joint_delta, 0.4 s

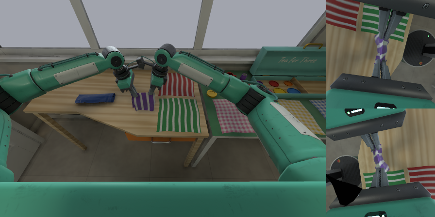R joints 69 15 -68 88 77 -87 -23, 602 59 926, -1 34 -94, 100 1 -1, 3. L joints 79 41 -83 100 89 -79 -31, 596 140 915, 0 -25 -97, -100 -2 1, 4. Torso joints 612. Base. Head 0 52. Camera 131 -2 1395, 61 0 -79, 0 -100 0

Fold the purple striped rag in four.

R501500500501500498501499 L501500500501500499501497 B500500500
